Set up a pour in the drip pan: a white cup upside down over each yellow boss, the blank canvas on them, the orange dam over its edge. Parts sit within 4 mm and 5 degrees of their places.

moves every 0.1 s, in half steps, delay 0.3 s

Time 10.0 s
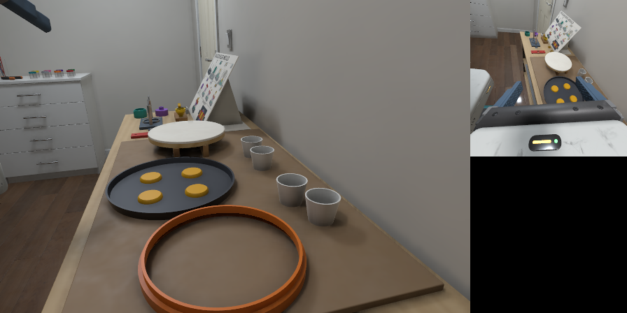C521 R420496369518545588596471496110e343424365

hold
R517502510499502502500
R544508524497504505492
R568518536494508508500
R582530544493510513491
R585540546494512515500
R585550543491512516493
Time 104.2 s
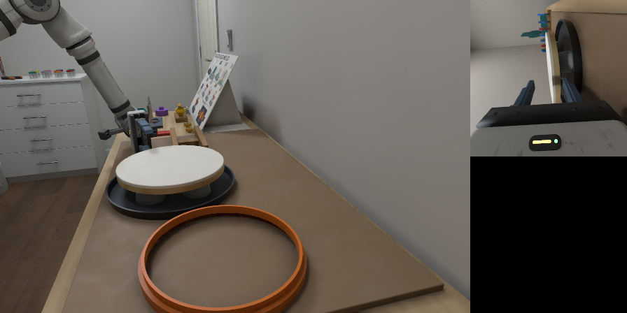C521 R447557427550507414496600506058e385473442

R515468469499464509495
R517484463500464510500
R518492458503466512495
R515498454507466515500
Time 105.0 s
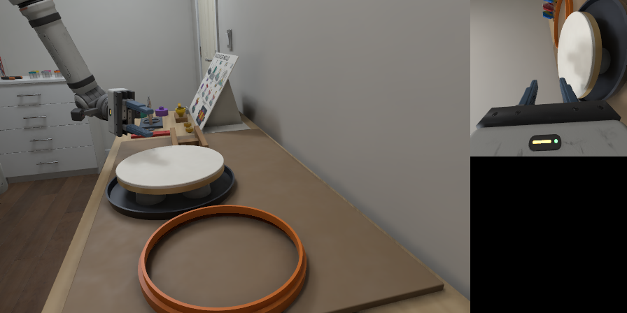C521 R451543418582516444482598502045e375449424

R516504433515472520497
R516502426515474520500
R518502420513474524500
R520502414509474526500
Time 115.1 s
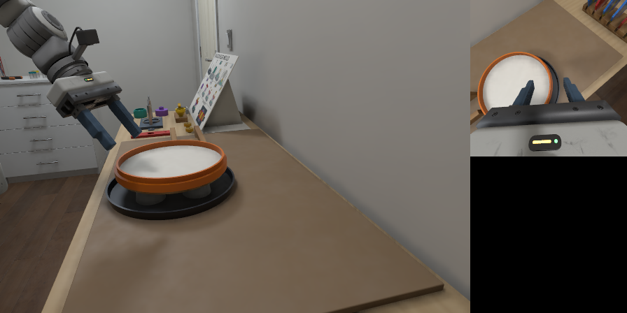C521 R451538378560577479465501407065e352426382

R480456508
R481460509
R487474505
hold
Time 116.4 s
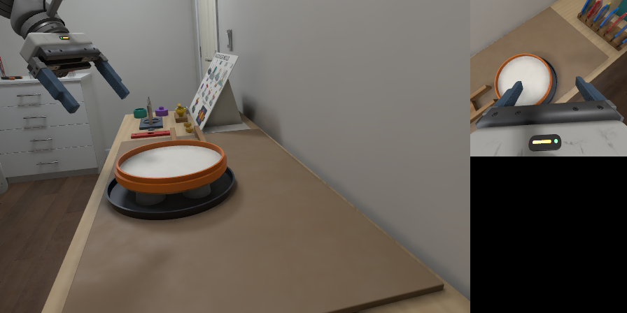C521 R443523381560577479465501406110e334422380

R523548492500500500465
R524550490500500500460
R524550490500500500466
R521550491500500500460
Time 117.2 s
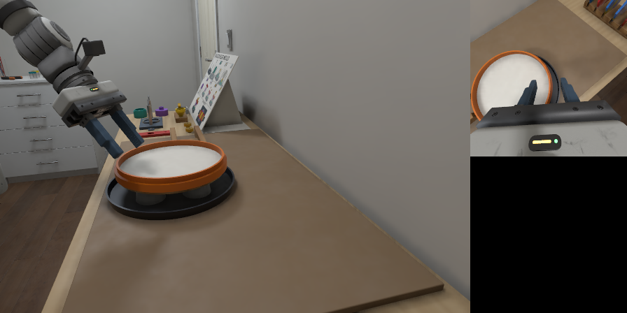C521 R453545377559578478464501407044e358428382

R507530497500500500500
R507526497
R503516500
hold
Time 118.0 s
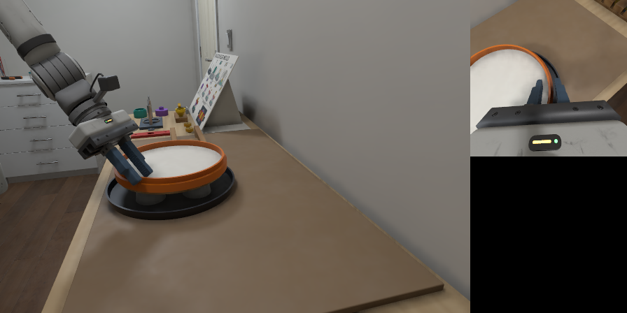C521 R457558376560577478464501407024e372434383

hold
hold
hold
hold
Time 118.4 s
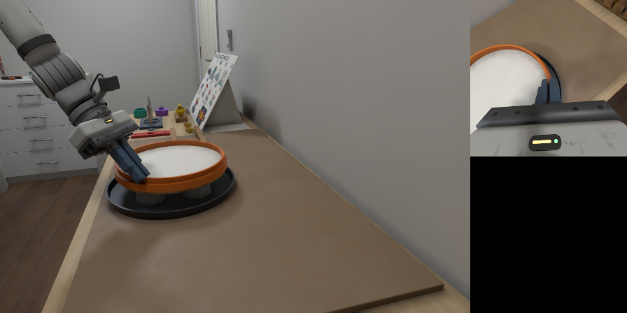C521 R457558376560577478464501407003e373434383

hold
R500498497
R498498496
R496500495
R496500495
R497500493
hold
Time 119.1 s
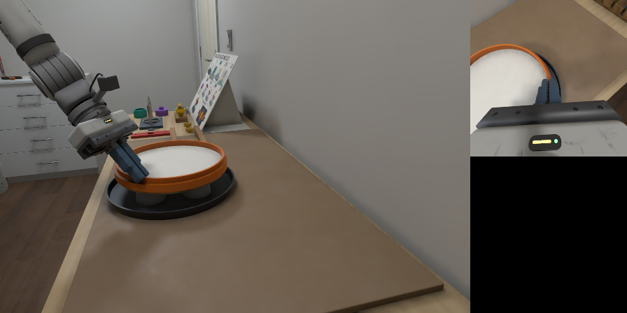C521 R457558375560577478464501407003e372434382

R498498496
R498498499500500500521
hold
R500500500
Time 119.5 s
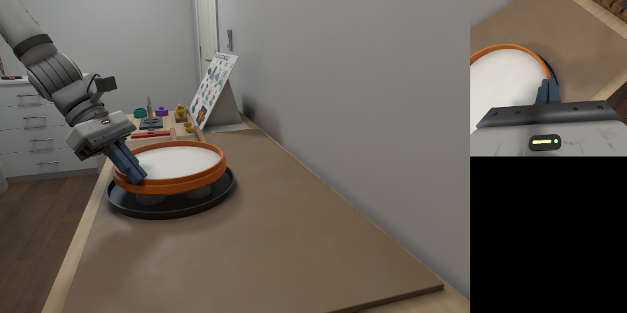C521 R457558374560577478464501407003e372434382

hold
hold
hold
hold
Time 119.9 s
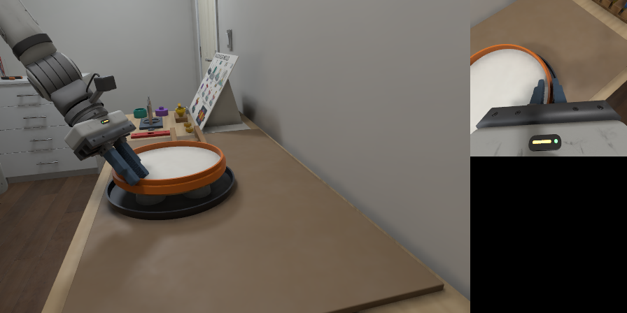C521 R457557374560577478464501407021e372433382

hold
R493470503500500500503
R488442503500500500518
R481430506
R477434508500500500532
R477442511
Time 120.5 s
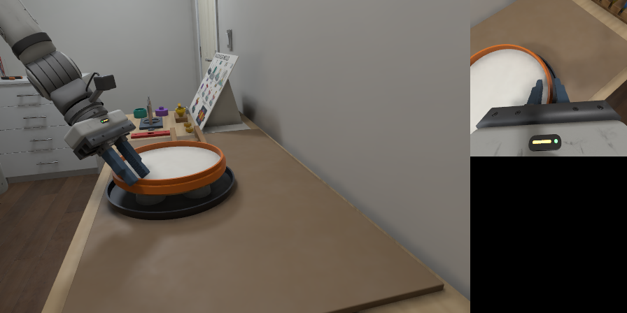C521 R456555374560577478464501407024e370432382

R476450510500500500531
R479454509
R480454508499500502530
R478454506
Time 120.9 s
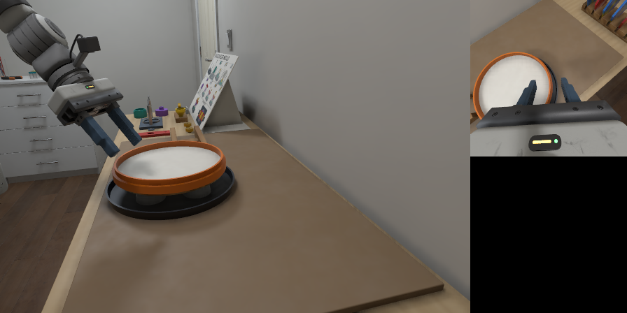C521 R452541376560577478465501407055e355426381

R478454506500502500528
R479456509
R481460509
R489476505
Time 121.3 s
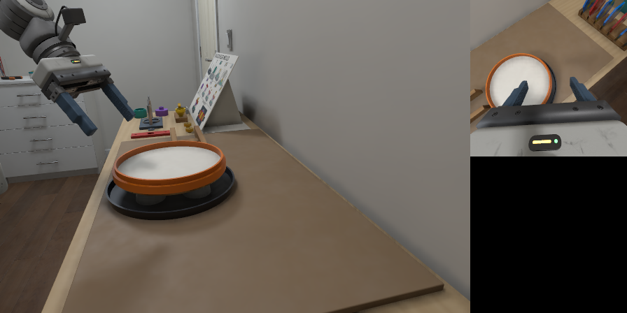C521 R446530378560577478464501407095e340423380

R497492500
hold
R500500500
hold
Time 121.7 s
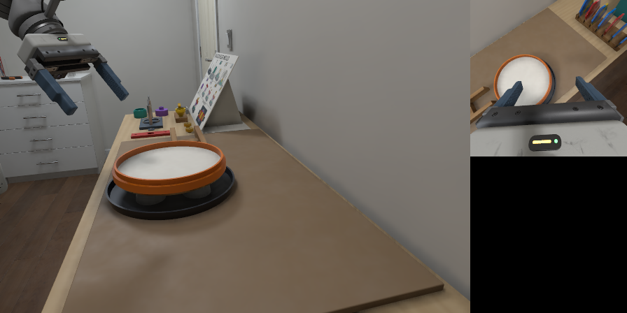C521 R443523379560577478464501407110e334422379

hold
hold
hold
hold
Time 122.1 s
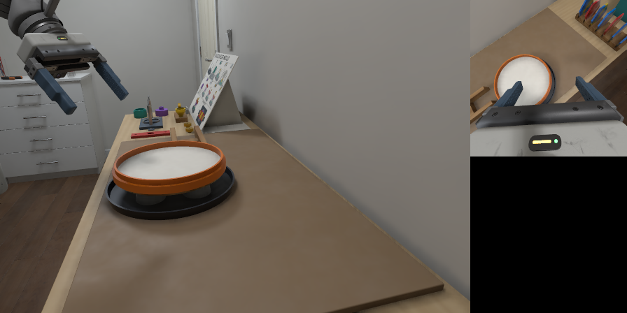C521 R443523379560577478464501407110e334422379

hold
hold
hold
hold
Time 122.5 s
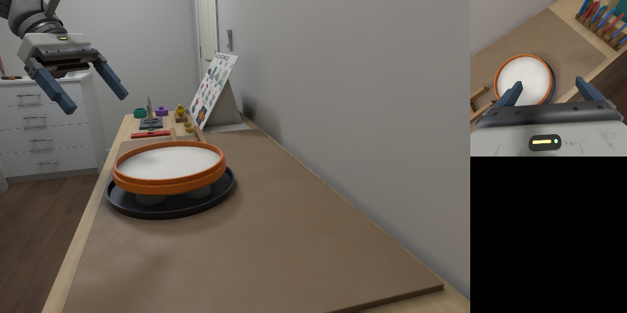C521 R443523379560577478464501407110e334422379

done
